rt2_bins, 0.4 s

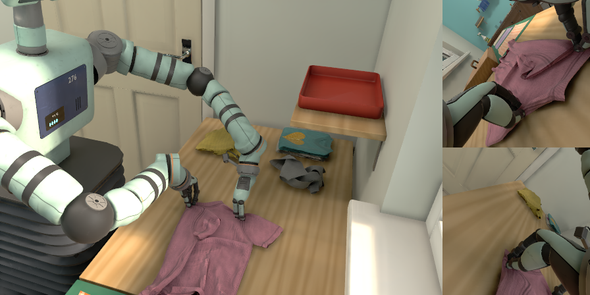R 393 102 16, 11 -1 -99, 14 99 0, 0, tips 12 32 106, 18 43 106, 3 41 106. L 548 102 13, 9 0 -100, -3 100 0, 0, tips 14 -36 102, 17 -48 104, 3 -48 103. Base. Camera 719 -689 723, -24 82 -52, 95 30 2

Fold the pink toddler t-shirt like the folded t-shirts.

0 131 130 148 128 128 128 255 130 142 122 127 118 123 129 124 125 132 128 148 128 128 128 255 128 127 128 128 129 128 129 130 128 128 128 128
